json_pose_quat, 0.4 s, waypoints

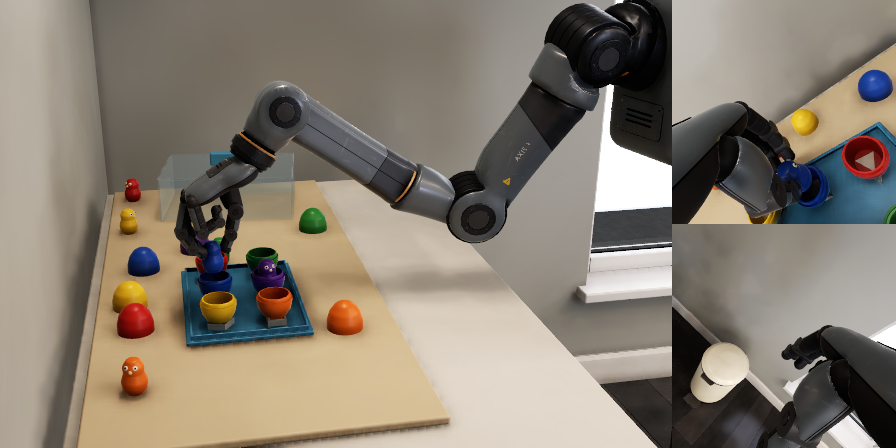R 428 -183 991, 0 0 -100, 100 0 0, 96, tips 17 -13 122, 29 106 123, 6 107 125, -18 107 121. L 187 757 929, -1 0 -100, -8 -100 0, 20, tips 17 -28 123, 25 -65 125, 6 -63 124, -14 -43 57. Base. Camera -968 1015 1386, 88 -34 -34, -36 -93 -1
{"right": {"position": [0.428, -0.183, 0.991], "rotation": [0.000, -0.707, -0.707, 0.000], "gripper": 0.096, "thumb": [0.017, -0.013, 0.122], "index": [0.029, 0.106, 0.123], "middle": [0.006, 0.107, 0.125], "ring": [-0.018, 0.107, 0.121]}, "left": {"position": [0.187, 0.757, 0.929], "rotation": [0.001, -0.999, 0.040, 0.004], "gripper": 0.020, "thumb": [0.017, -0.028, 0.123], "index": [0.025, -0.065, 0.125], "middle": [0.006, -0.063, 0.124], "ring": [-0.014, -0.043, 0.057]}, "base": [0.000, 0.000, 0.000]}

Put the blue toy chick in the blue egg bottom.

{"right": {"index": [0.029, 0.106, 0.124]}, "left": {"position": [0.186, 0.756, 0.914], "rotation": [0.009, -0.999, 0.044, 0.010], "gripper": 0.005, "thumb": [0.018, -0.036, 0.121], "index": [0.025, -0.060, 0.123], "middle": [0.006, -0.058, 0.123], "ring": [-0.013, -0.043, 0.056]}}
